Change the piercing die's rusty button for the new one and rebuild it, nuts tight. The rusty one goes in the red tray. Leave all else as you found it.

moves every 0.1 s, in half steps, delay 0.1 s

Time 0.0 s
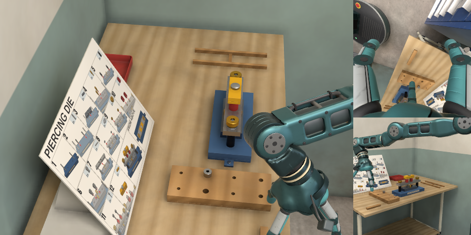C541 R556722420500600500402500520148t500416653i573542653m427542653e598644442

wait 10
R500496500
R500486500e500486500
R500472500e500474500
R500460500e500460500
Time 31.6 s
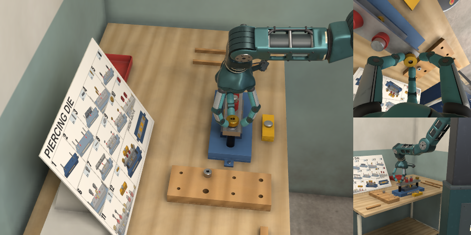C541 R536735515498598482488482402042t500470651i525514652m475514652e600663505

R501498502500624500500t500498501i502501501m497502501
R503498500499624498500
R500498500499624498500
R499500498499624498500t500501500
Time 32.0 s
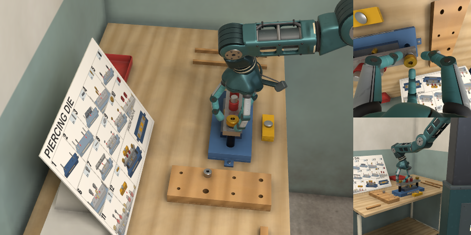C541 R536735515485598491417482448047t500468652i527516653m473516653e593657507

R500500497500624500500
R502498499500624500500
R500498500500624500500
R498500501497626500500
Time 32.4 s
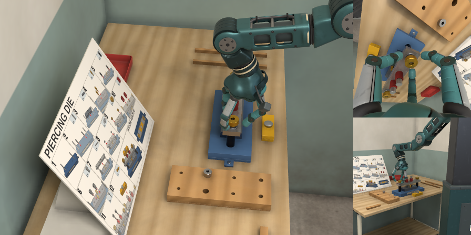C541 R536735515484598508411482542047t500468652i527516653m473516653e592655510

R499500498497626500500
R497500500498624501500
R498500501500624500500
R500500500500624500500
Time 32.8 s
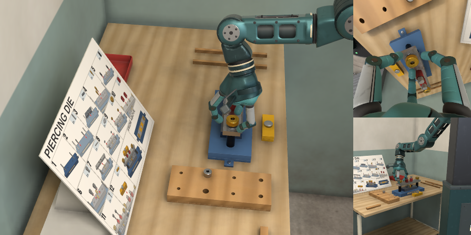C541 R535735515494598517467482593047t500468652i527516653m473516653e596659512

R499500498500624500500
R498502501498624501500
R498502504500624503500
R501504504501624502500t500505500i494497500m505497500
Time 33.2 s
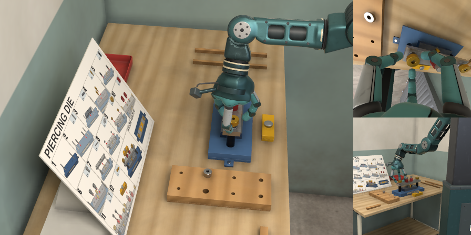C541 R535735516509598515552482584047t500468652i527516653m473516653e603665511

R500504503500624500500t500511500i490494500m510494500
R500502503498598501500t500511501i490494500m511494500
R500502500500550503500t500502499i495497498m504498498
R502502499t500506496i489494494m509495495
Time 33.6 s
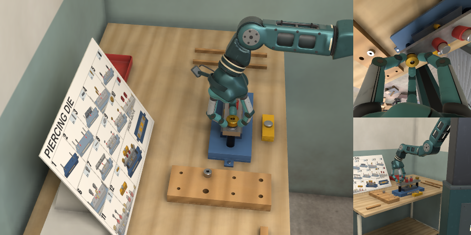C541 R535735516516599505593483534029t500477652i520512653m481511652e607667510

Rt500512494i483490491m515491492
Rt500510496i485491493m512493494
R502498499502474499500
R503498498502426499500t500510496i485491492m512493494
